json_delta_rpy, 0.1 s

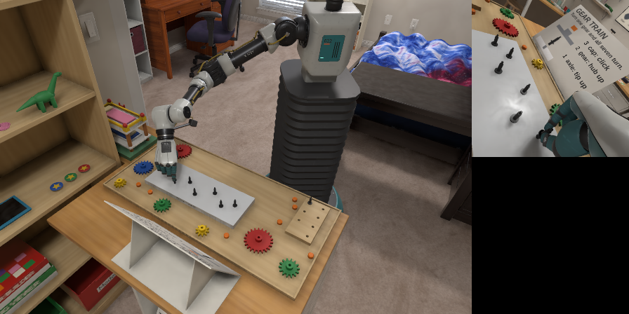R 461 -615 65, 7 0 -100, 99 12 7, 0, tips 15 39 124, 16 57 125, 7 45 63, -10 43 56, -22 42 51. Base. Camera 1316 -411 886, -76 2 -65, 2 100 1

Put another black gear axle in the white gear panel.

{"arm": {"position": {"x": 0.7, "y": 0.0, "z": -1.5}}}
